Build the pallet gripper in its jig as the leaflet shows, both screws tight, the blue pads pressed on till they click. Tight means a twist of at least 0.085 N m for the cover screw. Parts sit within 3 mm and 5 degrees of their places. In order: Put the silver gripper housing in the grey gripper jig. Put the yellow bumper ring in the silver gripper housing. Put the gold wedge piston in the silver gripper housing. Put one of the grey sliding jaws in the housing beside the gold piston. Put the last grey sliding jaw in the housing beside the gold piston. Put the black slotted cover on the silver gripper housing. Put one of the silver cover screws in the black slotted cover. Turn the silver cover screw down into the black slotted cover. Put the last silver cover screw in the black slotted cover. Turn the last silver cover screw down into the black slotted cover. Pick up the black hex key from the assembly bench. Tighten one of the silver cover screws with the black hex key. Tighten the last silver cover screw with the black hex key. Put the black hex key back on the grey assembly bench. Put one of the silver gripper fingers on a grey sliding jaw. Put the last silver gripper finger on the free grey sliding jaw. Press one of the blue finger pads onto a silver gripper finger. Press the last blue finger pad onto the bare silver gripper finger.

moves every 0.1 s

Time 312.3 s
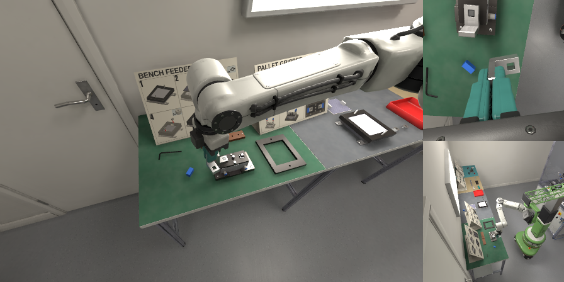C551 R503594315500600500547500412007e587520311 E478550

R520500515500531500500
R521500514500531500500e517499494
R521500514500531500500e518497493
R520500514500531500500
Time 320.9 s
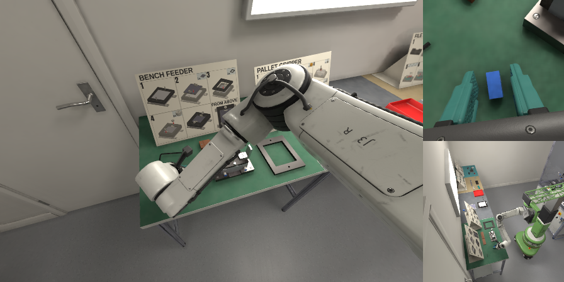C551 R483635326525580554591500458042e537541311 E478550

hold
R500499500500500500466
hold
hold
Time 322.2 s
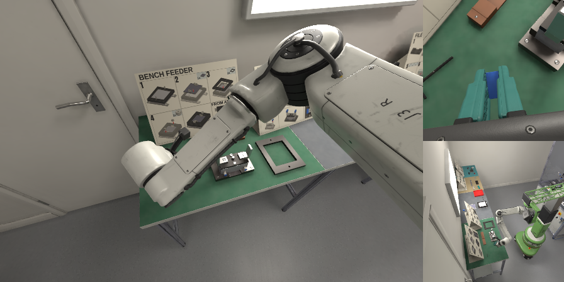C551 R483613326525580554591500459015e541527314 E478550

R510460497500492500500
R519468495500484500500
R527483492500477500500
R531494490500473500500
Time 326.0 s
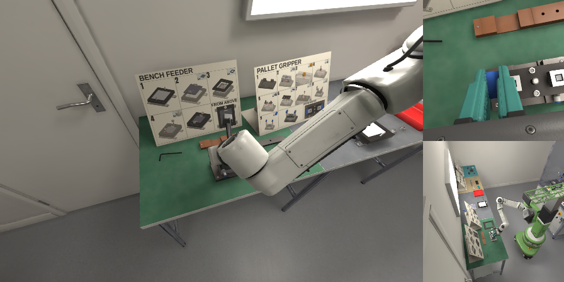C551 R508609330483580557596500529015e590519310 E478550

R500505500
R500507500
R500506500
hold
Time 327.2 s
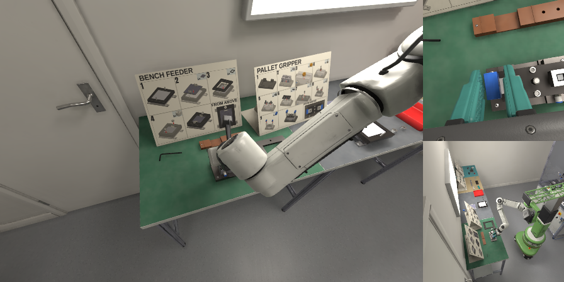C551 R508610330483580557596500529027e590520310 E478550

hold
hold
R500491500
R500483500
R500483499
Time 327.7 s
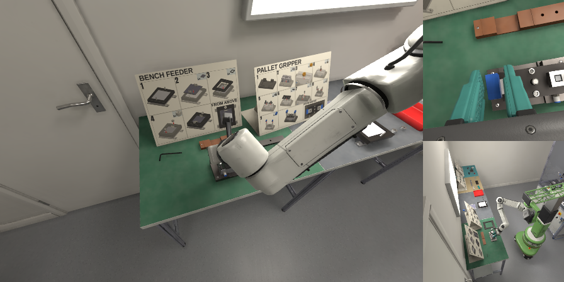C551 R508607330483580557596500529027e590517310 E478550

R500487499
R500493500
hold
hold
hold
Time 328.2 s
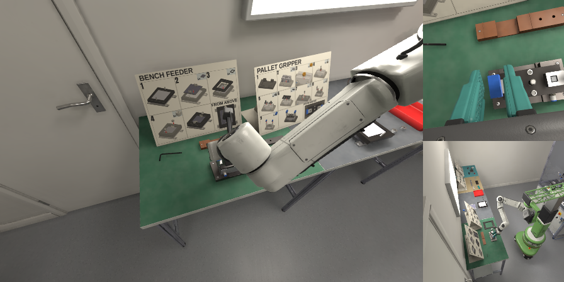C551 R508603330483580557596500529027e591514309 E478550

B500498500
B501493500
B502487500
B502481500
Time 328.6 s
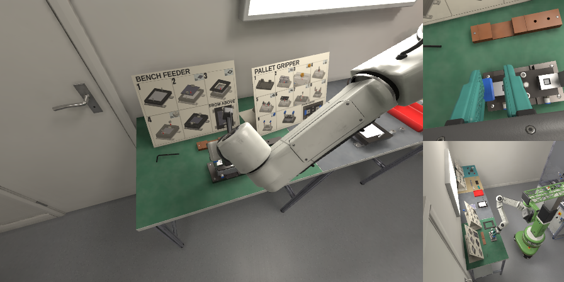C551 R508603330483580557596500529027e590514309 E478550

B502476500
B503472500
B504467500
B504461500
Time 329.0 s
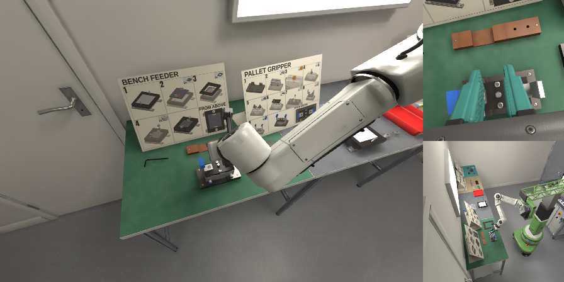C551 R508603330483580557596500529027e589514308 E478550

B505457500
B505453500
B505449500
B506446500
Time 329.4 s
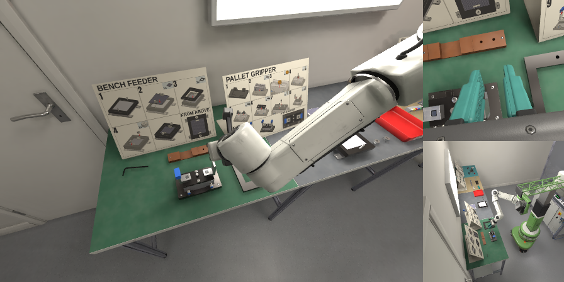C551 R508603330483580557596500529027e588514308 E478550

B507443500
B507440500
B506437500
B507435500
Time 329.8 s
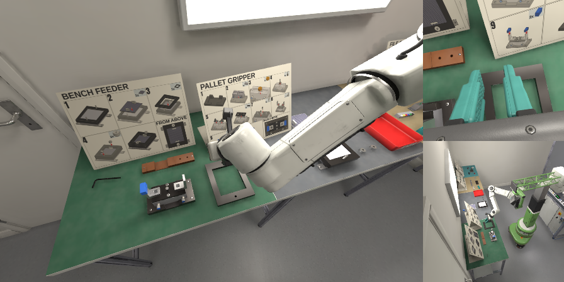C551 R508603330483580557596500529027e587514308 E478550

B507435500
B507434500
B507433500
B508433500
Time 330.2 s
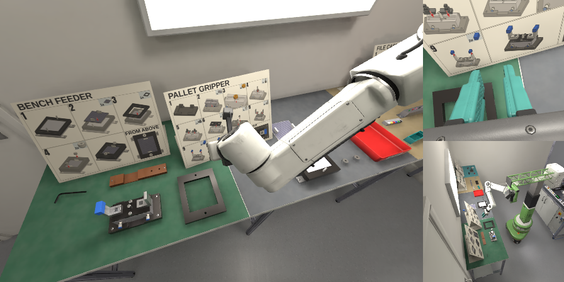C551 R508604330483580557596500529027e587514307 E478550

B508433500
B507434500
B507435500
B507437500
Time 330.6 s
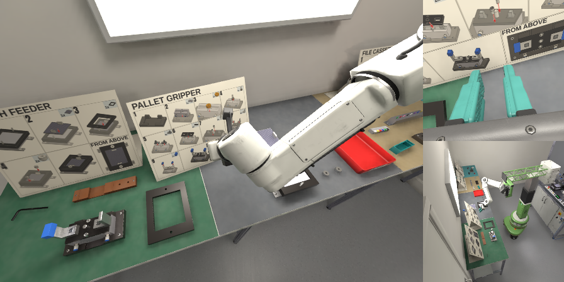C551 R508603330483580557596500529027e587514307 E478550

B506440500
B506442500
B506445500
B506449500
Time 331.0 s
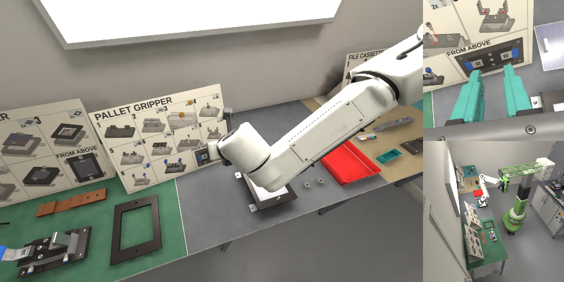C551 R508604329483580557596500529027e588514308 E478550

B505452500
B505456500
B505461500
B504465500
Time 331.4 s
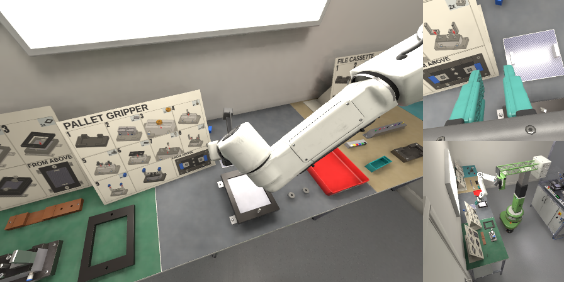C551 R508604329483580557596500529027e589514308 E478550

B503470500
B502475500
B502480500
B502486500
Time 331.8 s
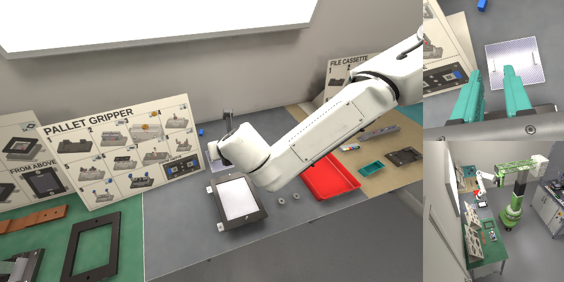C551 R508603330483580557596500529027e590514309 E478550

B501491499
hold
hold
hold
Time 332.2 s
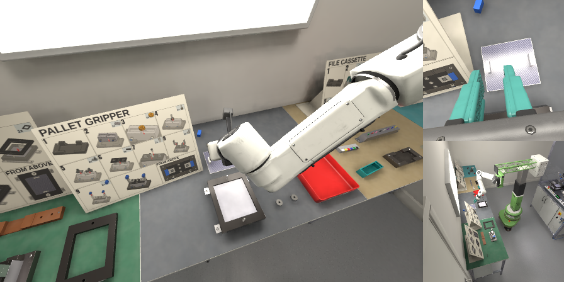C551 R508603330483580557596500529027e591514309 E478550

hold
hold
hold
R502501505496506499527
R503503510492513498500
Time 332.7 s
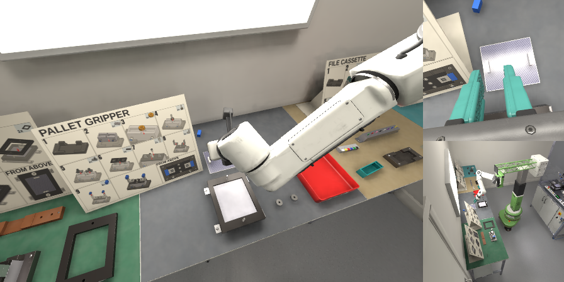C551 R508604330485581556597500526027e590514309 E478550

R503504514488520498500
R504505516486524499500
R504505517484526500500
R504505517484527501500
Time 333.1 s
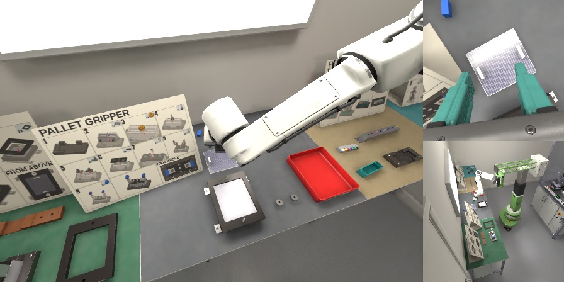C551 R510606337503591541600500493054e584512311 E478550

R503505517484527503500
R502505517485526505500
R501505517485526506500
R500504517486526507500e497512502
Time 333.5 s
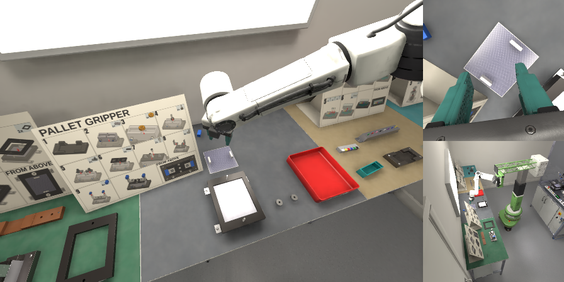C551 R510608344508598516589500455054e581515312 E478550

R499505517487526509500e500513501
R497505518488526510500
R495507520488526511500
R491508521490526512500
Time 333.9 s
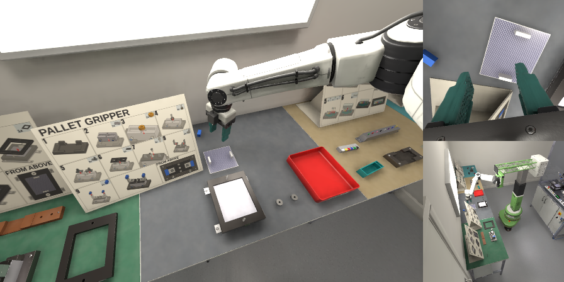C551 R509611352496600496566500425054e581523313 E478550

R488510522491526513500e500523499
R485511523493526514500e497523500
R482514524494526515500e498525498
R480516525496526516500e496528499
